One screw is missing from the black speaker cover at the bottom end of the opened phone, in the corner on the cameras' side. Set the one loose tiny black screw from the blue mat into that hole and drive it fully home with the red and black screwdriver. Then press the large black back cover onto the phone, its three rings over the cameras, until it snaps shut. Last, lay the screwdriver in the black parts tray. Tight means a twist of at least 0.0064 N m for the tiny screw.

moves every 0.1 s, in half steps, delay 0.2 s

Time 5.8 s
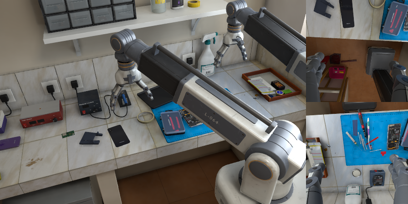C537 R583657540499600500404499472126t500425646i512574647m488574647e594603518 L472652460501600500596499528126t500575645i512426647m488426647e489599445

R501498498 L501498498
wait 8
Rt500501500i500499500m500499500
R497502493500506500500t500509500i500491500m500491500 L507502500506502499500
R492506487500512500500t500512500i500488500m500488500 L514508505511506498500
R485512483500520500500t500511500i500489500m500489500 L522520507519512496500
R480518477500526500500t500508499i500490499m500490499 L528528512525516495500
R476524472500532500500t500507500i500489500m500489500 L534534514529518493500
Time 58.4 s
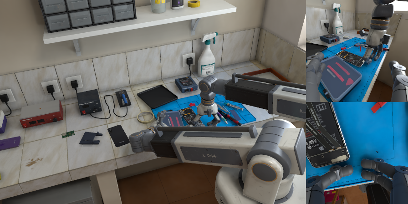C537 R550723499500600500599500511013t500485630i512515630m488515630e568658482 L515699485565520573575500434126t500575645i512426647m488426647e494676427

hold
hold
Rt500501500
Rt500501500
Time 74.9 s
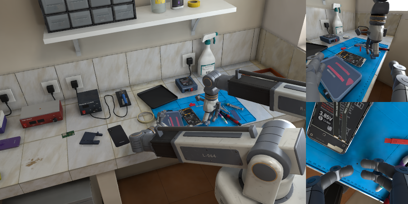C537 R556721505501600500561500579011t500486629i512513630m488513631e572656487 L515699485565520573575500434126t500575645i512426647m488426647e494676427

R503498499500468500500t500502499i500498499m500498499
R503498499500466500500t500500499i500499500m500499500
R504498501500466500500t500502499i500498499m500498499
R504498501500466500500t500500501i500499500m500499500
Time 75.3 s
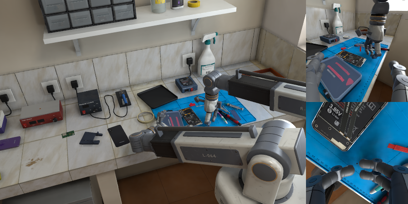C537 R556721505500600500544500590007t500487629i512512630m488512630e573656487 L515699485565520573575500434126t500575645i512426647m488426647e494676427

R503498499500468500500t500502499i500498499m500498499
R503500499500474500500t500500501i500500501m500500501
R503502499500482500500
R503502499500488500500i500501501m500501501
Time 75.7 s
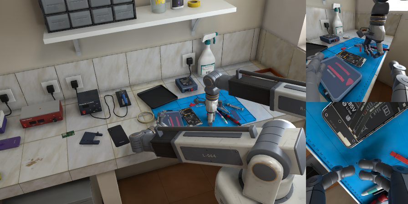C537 R556721505500600500521500598005t500488628i512510630m488510630e573656487 L515699485565520573575500434126t500575645i512426647m488426647e494676427

R503504499
R501506498
R501504498
hold
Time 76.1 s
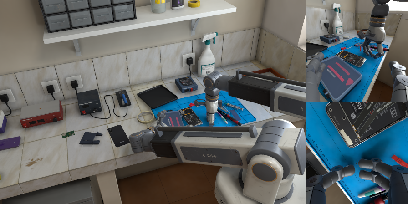C537 R556722505501600500514500599006t500488629i512511631m488511631e573657487 L515699485565520573575500434126t500575645i512426647m488426647e494676427

hold
R503498499
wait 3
R501500498
hold
hold
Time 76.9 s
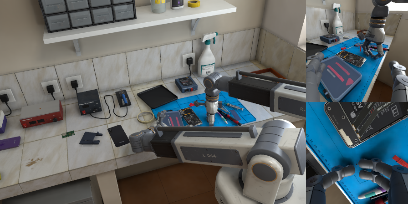C537 R557723505501600500514500599006t500488629i512511631m488511631e573658487 L515699485565520573575500434126t500575645i512426647m488426647e494676427

Rt500504500i500496500m500496500
Rt500505500i500495500m500495500
Ri500495500m500495500
Rt500504500i500495500m500496500
Rt500501499i500499499m500498499
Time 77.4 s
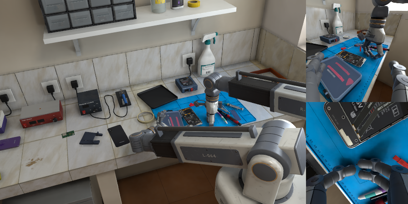C537 R557723505501600500514500599001t500491629i512509631m488508631e573658487 L515699485565520573575500434126t500575645i512426647m488426647e494676427

R503496499t500502498i500498498m500498498
R503492499
R501488498t500503498i500497498m500498499
R501484498i500497499
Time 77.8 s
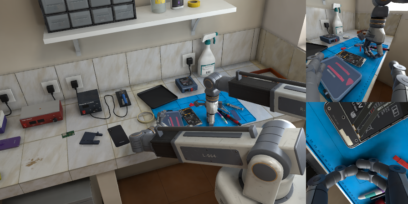C537 R557723505501600500514500599000t500493629i512507630m488505630e573658487 L515699485565520573575500434126t500575645i512426647m488426647e494676427

R501482498
R502482501t500502499
R502488501i500496498
Rt500502499i500498499
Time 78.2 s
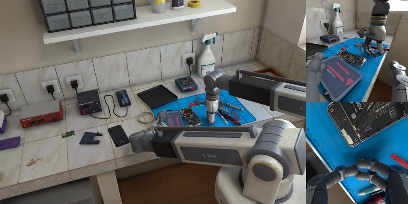C537 R557720505501600500514500599000t500493629i512507631m488504629e573656487 L515699485565520573575500434126t500575645i512426647m488426647e494676427

R501498498
hold
hold
hold
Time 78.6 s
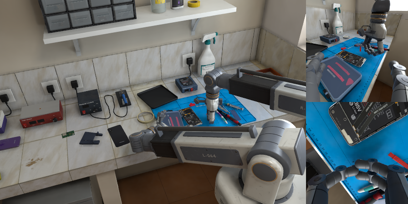C537 R557719505501600500514500599000t500494628i512504630m488504629e573655487 L515699485565520573575500434126t500575645i512426647m488426647e494676427

hold
Rt500500501i500499500m500500501
Ri500499500
Rt500501500
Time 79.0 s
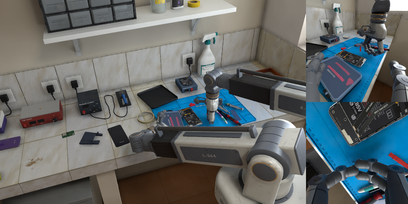C537 R557719505501600500514500599000t500495628i512504630m488504629e573655487 L515699485565520573575500434126t500575645i512426647m488426647e494676427

Rm500499499
Rm500499499
hold
hold
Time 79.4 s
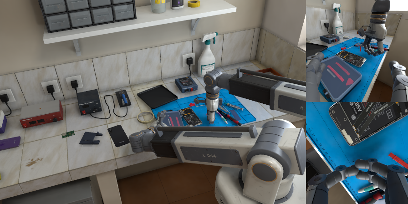C537 R557719505501600500514500599000t500494629i512504630m488504630e573655487 L515699485565520573575500434126t500575645i512426647m488426647e494676427

R501498498502504501500t500500499i500501500m500501500
R501498498502510501500t500496500i500504500m500504500
R501498496500520500500t500494501i500506501m500507501
R501498496500528500500t500494501i500506501
R501500496500534500500i500504500
R501500496500538500500m500502500
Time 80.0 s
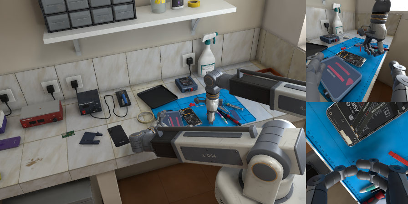C537 R557719505500600500522500598000t500491629i512507630m488507630e573655486 L515699485565520573575500434126t500575645i512426647m488426647e494676427

R501500496500540500500
R502500494502538501500
R500500493502538501500
R499498494500538500500
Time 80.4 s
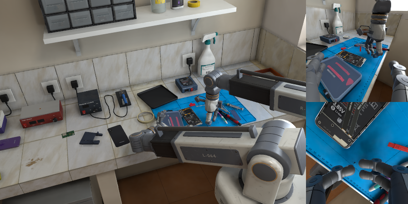C537 R556720504500600500547500588007t500488630i512511630m488511631e573656486 L515699485565520573575500434126t500575645i512426647m488426647e494676427

R501498496500538500500
R501500496500538500500
R502500494500538500500
R499500494500538500500
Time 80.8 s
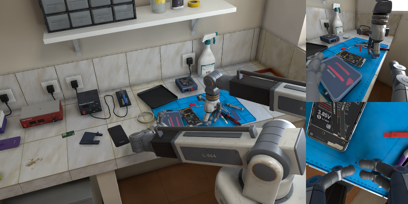C537 R556720503500600500570500572007t500488630i512511630m488511631e573656485 L515699485565520573575500434126t500575645i512426647m488426647e494676427

R501500496502536501500
R501500496502532501500
R502500497500522500500
R501502498500512500500
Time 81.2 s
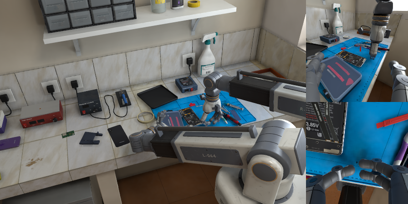C537 R556721502500600500587500550007t500488630i512511630m488511631e573656484 L515699485565520573575500434126t500575645i512426647m488426647e494676427

R501506498500506500500
R501508498
R501506498
hold
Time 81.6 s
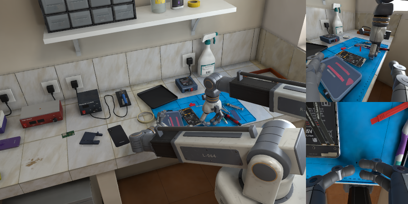C537 R556722502500600500592500539007t500488630i512511630m488511631e573657484 L515699485565520573575500434126t500575645i512426647m488426647e494676427

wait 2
R500498500
hold
R502498501
R502498501
hold
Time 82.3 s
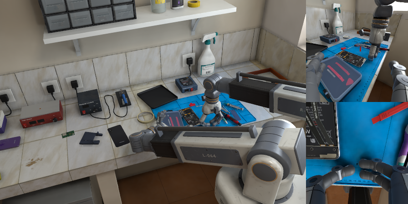C537 R556723502500600500592500539007t500488630i512511630m488511631e573658484 L515699485565520573575500434126t500575645i512426647m488426647e494676427

R501498498
R501500498
Rt500505500i500496500m500496500
R501500498i500495500m500495500
Rt500505500m500495500
Rt500504500i500495500m500495500
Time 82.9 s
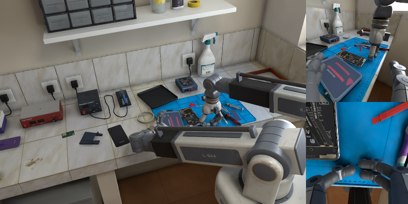C537 R556723502500600500592500539003t500490629i512510630m488510631e573658484 L515699485565520573575500434126t500575645i512426647m488426647e494676427

Rt500501499i500499499m500499499
Rt500502499i500498499m500498499
Rt500502499i500498499m500498499
R500496500t500502499
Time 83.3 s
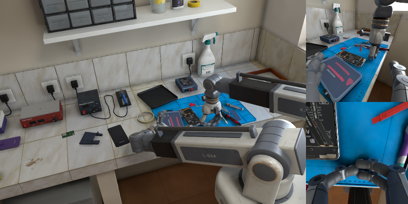C537 R556723502500600500592500539000t500494629i512506630m488506630e573658484 L515699485565520573575500434126t500575645i512426647m488426647e494676427

R500490500
R501486498
R503484499
R503482499
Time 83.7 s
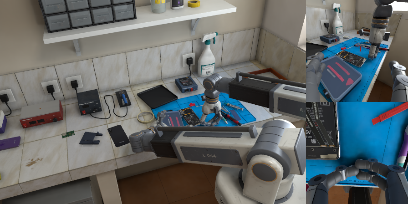C537 R556722502500600500592500539000t500495628i512505630m488505630e573658484 L515699485565520573575500434126t500575645i512426647m488426647e494676427

R501482498
R501488498
hold
hold
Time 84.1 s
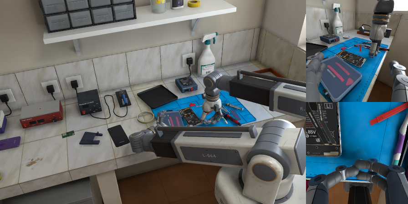C537 R556719502500600500592500539000t500495628i512505630m488505630e573655484 L515699485565520573575500434126t500575645i512426647m488426647e494676427

R500498500500494500500
R500496500500488500500
R500496500500480500500
R500496500500474500500
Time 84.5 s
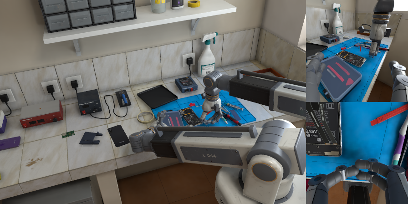C537 R556719502500600500591500542000t500495628i512505630m488505630e573655484 L515699485565520573575500434126t500575645i512426647m488426647e494676427

R500496500500468500500
R500496500500466500500
R500494500499464502500
R500494500499464502500
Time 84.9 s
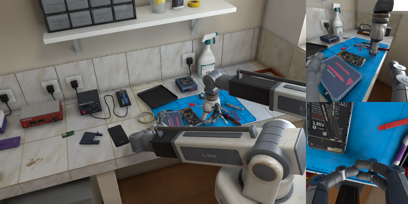C537 R555719502500600500581500559000t500495628i512505630m488505630e572655484 L515699485565520573575500434126t500575645i512426647m488426647e494676427

R499496502500464500500
R499496502500464500500
R500496500500464500500
R500494500500466500500
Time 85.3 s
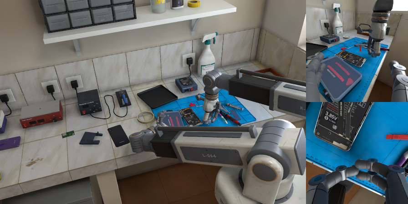C537 R555718503500600500562500578000t500495628i512505630m488505630e572654484 L515699485565520573575500434126t500575645i512426647m488426647e494676427

R500494500500466500500
R500496500500464500500
R500496500500464500500
R499496502500464500500
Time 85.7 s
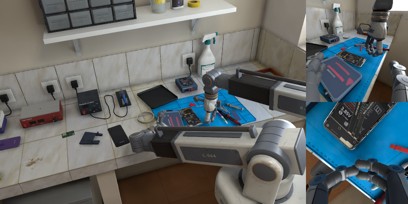C537 R555718503500600500540500592000t500495628i512505630m488505630e572654485 L515699485565520573575500434126t500575645i512426647m488426647e494676427

R499494502500464500500
R500494500500464500500
R500496500500468500500
R500496500500472500500
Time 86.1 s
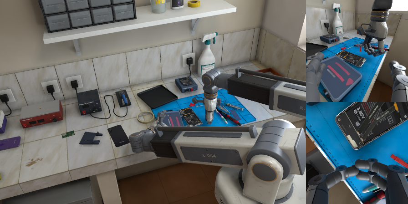C537 R554717503500600500514500599000t500495628i512505630m488505630e571654485 L515699485565520573575500434126t500575645i512426647m488426647e494676427

R500496500500478500500
R502496501500484500500
hold
hold
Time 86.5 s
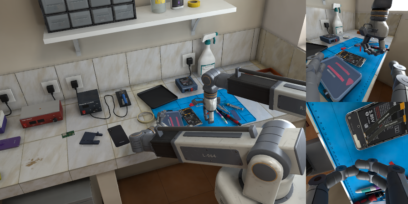C537 R554717504500600500495500600000t500495628i512505630m488505630e571653485 L515699485565520573575500434126t500575645i512426647m488426647e494676427

R501498498
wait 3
R492492497
R481486492
R471484490
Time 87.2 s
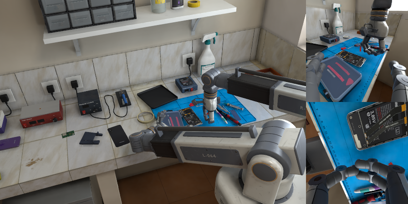C537 R554717504500600500493500600000t500495628i512505630m488505630e571653485 L515699485565520573575500434126t500575645i512426647m488426647e494676427

R463484490500504500500
R455488491499512502500
R451494494499518502500
R450498492500522500500
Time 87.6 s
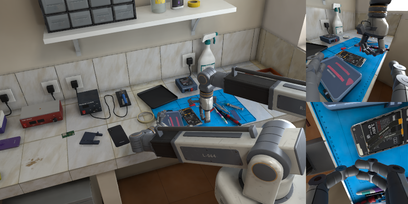C537 R548714502500600500494500600000t500495628i512505630m488505630e566651484 L515699485565520573575500434126t500575645i512426647m488426647e494676427

R451498494500522500500
R463498494502516501500
R475498495502512501500
R488496497
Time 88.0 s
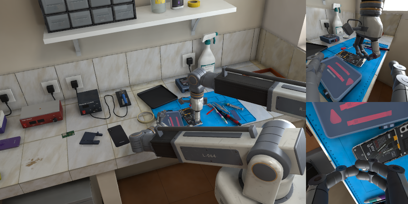C537 R537714501500600500509500600000t500495628i512505630m488505630e556651484 L515699485565520573575500434126t500575645i512426647m488426647e494676427

hold
hold
R503498499
R503500499
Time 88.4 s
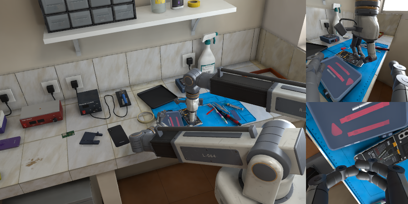C537 R534714500500600500514500599000t500495628i512505630m488505630e553651484 L515699485565520573575500434126t500575645i512426647m488426647e494676427

R503508499
R503516499
R502520501
R500520500
R501516498
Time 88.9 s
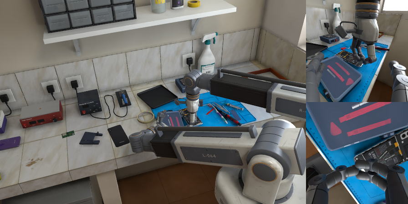C537 R534716500500600500514500599000t500495628i512505630m488505630e553653484 L515699485565520573575500434126t500575645i512426647m488426647e494676427

R501510498
R503506499
R503504499
hold
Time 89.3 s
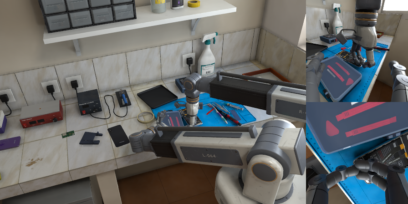C537 R534720500500600500514500599000t500495628i512505630m488505630e553656484 L515699485565520573575500434126t500575645i512426647m488426647e494676427

R501498498
hold
hold
R500498500
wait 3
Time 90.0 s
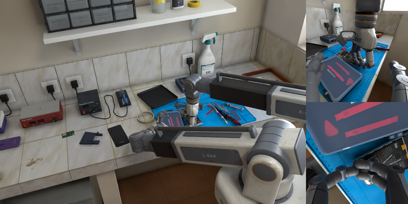C537 R533721500500600500514500599000t500495628i512505630m488505630e553657484 L515699485565520573575500434126t500575645i512426647m488426647e494676427

R501500498
hold
hold
R503498499m500498499
R503500499
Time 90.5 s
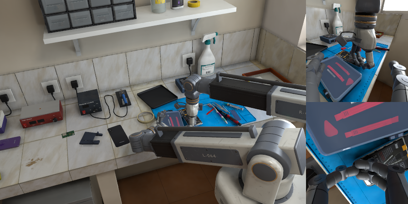C537 R533721500500600500514500599000t500495628i512504630m488505630e553657484 L515699485565520573575500434126t500575645i512426647m488426647e494676427

Rt500502499
hold
R501500498
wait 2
Rt500500499m500499500
Rt500496500i500504500m500504500
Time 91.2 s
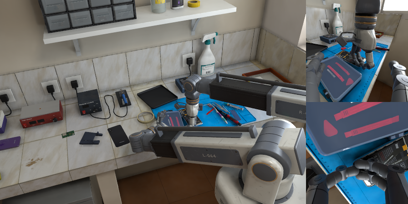C537 R533722500500600500514500599000t500495628i512504630m488504630e553657484 L515699485565520573575500434126t500575645i512426647m488426647e494676427

Rt500492501i500508501m500508501
Rt500491501i500509501m500509501
Rt500491502i500509502m500508502
Ri500507501m500506501
Rt500495501i500506501m500505501
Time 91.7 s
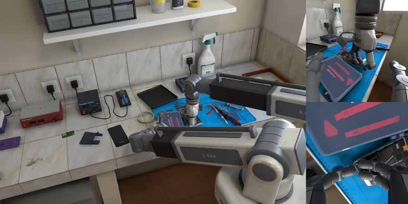C537 R533722500500600500514500599003t500489628i512509629m488510630e553657484 L515699485565520573575500434126t500575645i512426647m488426647e494676427

Rt500499501m500504501
R502494501t500501500i500503502
R502488501
R503476499i500499501m500501501
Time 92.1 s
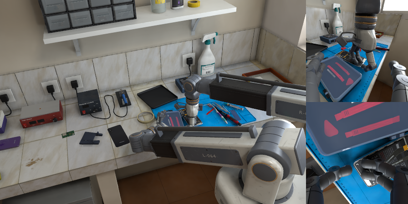C537 R533722500500600500514500599015t500483630i512516630m488515630e553657484 L515699485565520573575500434126t500575645i512426647m488426647e494676427

R501466498t500501500i500497500m500499500
R501458498i500497499m500498500
R501454498
R503462499
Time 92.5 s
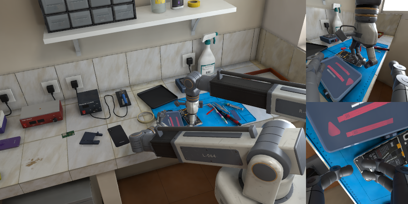C537 R533716500500600500514500599014t500485630i512515631m488516631e553654484 L515699485565520573575500434126t500575645i512426647m488426647e494676427

R503478499
hold
R500498500
hold
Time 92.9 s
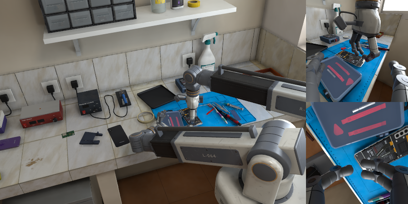C537 R534711500500600500514500599013t500485630i512514631m488514631e553648484 L515699485565520573575500434126t500575645i512426647m488426647e494676427

hold
R503482499
R506466502
R522446510
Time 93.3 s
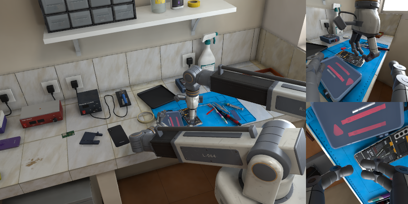C537 R533711500500600500514500599013t500485630i512514631m488514631e553648484 L515699485565520573575500434126t500575645i512426647m488426647e494676427

R541432521 L503496499499502502500t500496500i500504500m500504500
R558424529 L509494501499504504500t500488500i500512500m500512500
R567426533 L515494503502508508500t500488500i500512500m500512500
R576432537498502499500 L523490508502516516500t500490500i500511500m500511500
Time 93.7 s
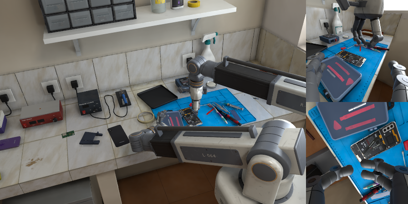C537 R539699504500600500514500599013t500485630i512514631m488514631e557640486 L515699485565521573574500433126t500573646i512429647m488429647e494676427

R582440539498506499500 L531486511503522521500t500493500i500511500m500511500
R590454539500508500500 L539484514503526524500t500494500i500511500m500511500
R595466538500510500500 L540484515502526526500t500494500i500511500m500511500
R599476536500514500500 L540484515502526526500t500494500i500511500m500511500
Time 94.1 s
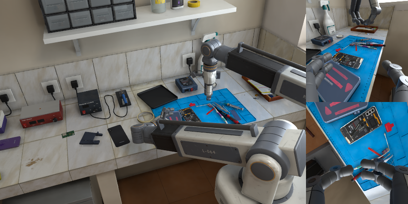C537 R555686512500600500517500599013t500485630i512514631m488514631e570628492 L520697487571528565565510424099t500560646i512444647m488444647e495672432

R600486534501514498500 L542484514504528527500t500493500i500511500m500511500
R600490534501514498500 L543486515504528527500t500492500i500511500m500511500
R602490535500516500500 L542488516502528526500t500491500i500512500m500512500
R602490535500516500500 L542488516502526526500t500491500i500512500m500512500
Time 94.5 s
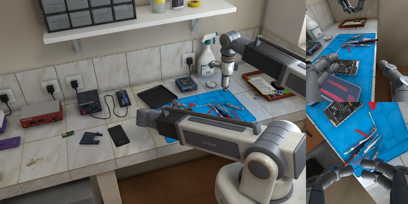C537 R573682519500600500524500597013t500485630i512514631m488514631e588624498 L528695489575540552548520415081t500553646i512455647m488455647e500664441

R602490535501516498500 L540488515502526526500t500491500i500511500m500511500
R600490534501516498500 L542490514504528527500t500492500i500505500m500505500
R600490534500516500500 L543492515504528527500t500489500i500504500m500504500
R596490533500514500500 L543494515502526526500t500489500
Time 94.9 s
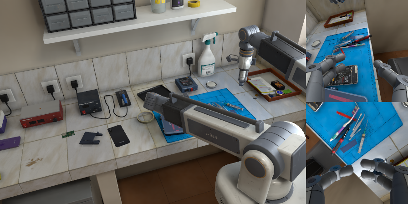C537 R597680527500600500537500593013t500485630i512514631m488514631e606623504 L538693493575555536523530407055t500542646i512470647m488470647e507656451

R588492531501512498500 L543496515502526526500t500491498i500509498m500509498
R566494520501510498500 L542496516502528526500t500497500i500501500m500501500
R544494513500508500500 L543498515504528527500t500498500i500499500m500499500
R523496506 L543500515504526527500
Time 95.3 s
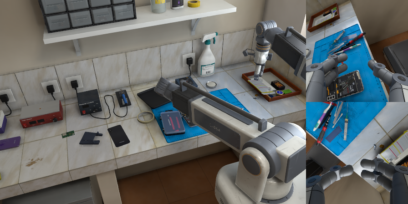C537 R615679534499600500545500589013t500485630i512514631m488514631e622622510 L545693496570567524501533406041t500531646i512473647m488473647e516649460

L543502515502526526500
L543504515502528526500
L544504513502528526500
L544506513504528527500
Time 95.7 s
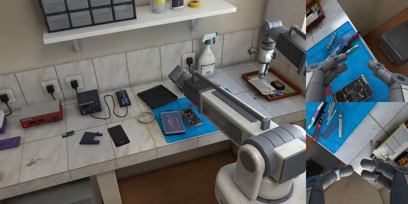C537 R621678536499600500548500588013t500485630i512514631m488514631e627621512 L555694499558581511472532409040t500529646i512472647m488472647e528644469

L543508515504526527500
L543510515504526527500
L544512513502526526500
L544512513502528526500
